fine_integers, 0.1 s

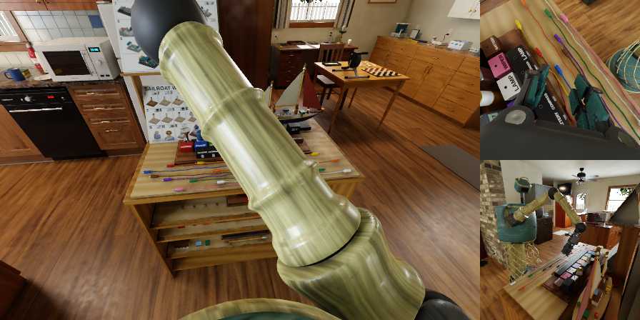R 718 -478 128, -43 -39 -82, -37 90 -24, 48. Base. Head -29 39. Camera 125 -43 620, 67 -38 -64, -49 -87 0
71763,-47769,12805,4046,-25574,4571,4801,0,0,0,-5144,6887

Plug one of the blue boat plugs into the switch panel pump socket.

69858,-49583,11966,5684,-24392,5213,4802,6,0,0,-5148,6879
